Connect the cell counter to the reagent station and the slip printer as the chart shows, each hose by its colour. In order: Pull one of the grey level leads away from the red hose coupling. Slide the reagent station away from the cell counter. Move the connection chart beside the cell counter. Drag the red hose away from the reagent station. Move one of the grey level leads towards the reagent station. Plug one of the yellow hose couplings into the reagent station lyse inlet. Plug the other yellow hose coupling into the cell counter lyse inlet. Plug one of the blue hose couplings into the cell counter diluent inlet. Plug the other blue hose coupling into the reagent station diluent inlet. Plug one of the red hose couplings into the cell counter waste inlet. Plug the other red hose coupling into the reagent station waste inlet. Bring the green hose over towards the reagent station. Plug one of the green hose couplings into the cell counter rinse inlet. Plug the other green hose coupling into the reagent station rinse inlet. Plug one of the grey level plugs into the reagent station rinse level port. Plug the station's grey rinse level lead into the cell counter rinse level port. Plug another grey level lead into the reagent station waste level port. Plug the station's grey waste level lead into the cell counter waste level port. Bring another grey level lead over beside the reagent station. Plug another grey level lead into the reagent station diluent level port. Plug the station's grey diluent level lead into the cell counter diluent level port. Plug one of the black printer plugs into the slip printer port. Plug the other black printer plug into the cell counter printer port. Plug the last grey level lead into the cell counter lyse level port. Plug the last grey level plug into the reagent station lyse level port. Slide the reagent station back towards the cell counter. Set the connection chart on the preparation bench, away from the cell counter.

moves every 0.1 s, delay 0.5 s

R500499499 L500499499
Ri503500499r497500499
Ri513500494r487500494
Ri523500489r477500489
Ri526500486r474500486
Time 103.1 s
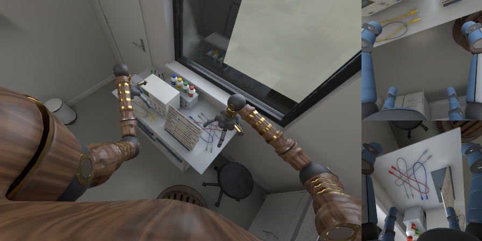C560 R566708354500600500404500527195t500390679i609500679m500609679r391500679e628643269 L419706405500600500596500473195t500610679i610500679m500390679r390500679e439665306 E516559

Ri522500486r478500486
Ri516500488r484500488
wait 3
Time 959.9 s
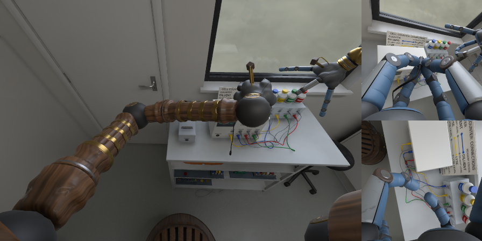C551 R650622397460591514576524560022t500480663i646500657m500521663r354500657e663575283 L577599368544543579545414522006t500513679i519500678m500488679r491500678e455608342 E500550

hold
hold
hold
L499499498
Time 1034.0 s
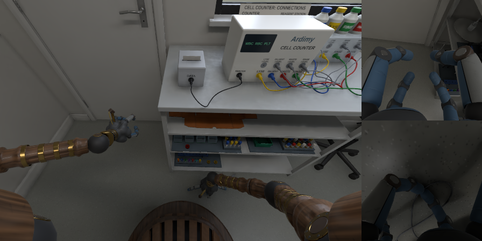C551 R553814329500600500497500600000t500493665i646500657m500510665r355500658e601662285 L424671383512556582560431539055t500537679i538500679m500462679r462500679e336590273 E500550

Ri492500505r508500506
Ri492500505
R500503499
R500500499i492500505r508500505
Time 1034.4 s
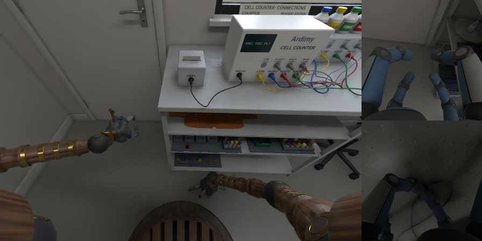C551 R553814329500600500497500600000t500493663i638500664m500510663r362500664e601662285 L424671383512556582560431539055t500537679i538500679m500462679r462500679e336590273 E500550

R500497499i492500505
R500494499i492500505
R500492499i493500504r508500505
R501490500i494500504r508500505e509494503
R500490500i494500503r508500505
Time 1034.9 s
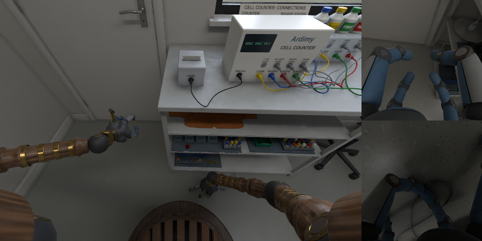C551 R553814328500600500497500600000t500493664i634500666m500510664r364500666e601662285 L424671383512556582560431539055t500537679i538500679m500462679r462500679e336590273 E500550

R500494500i495500503r506500503
Ri494500503
Rr502500501
Ri496500503r503500501
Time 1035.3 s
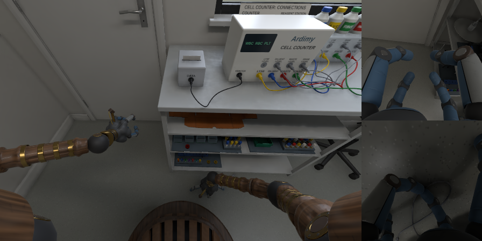C551 R553811328500600500497500600000t500493664i626500671m500510664r373500672e605660285 L424671383512556582560431539055t500537679i538500679m500462679r462500679e336589273 E500550

R501495499i496500502
R504485498i497500502
R508476497500501501500r503500501
R511472496
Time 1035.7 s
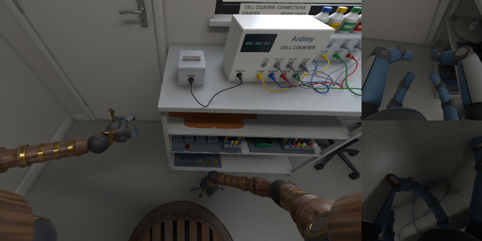C551 R553809328500600500497500600000t500493664i619500675m500510664r380500675e606660286 L424671383512556582560431539055t500537679i538500679m500462679r462500679e336589273 E500550

R513470495500501500500
R515470495e528482499
R516471496
R517472496499501500500
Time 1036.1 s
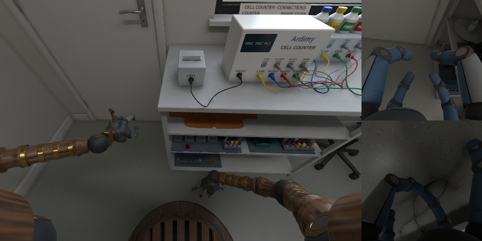C551 R555803327500600500497500600000t500493664i616500677m500510664r383500676e612657284 L424671383512556582560431539055t500537679i538500679m500462679r462500679e336589273 E500550

R518472495
R518472495
R518472496500501500500
R518472496
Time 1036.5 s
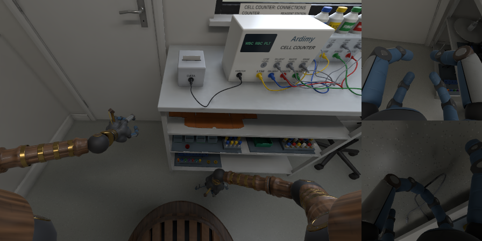C551 R561790326500600501498499600000t500493664i616500677m500510664r384500677e625649283 L424671383512556582560431539055t500537679i538500679m500462679r462500679e336590273 E500550

R517471496499501500500e522478497
R517471495499501500500e521477497
R516471495e520478495
R516471496500501500500e519478494
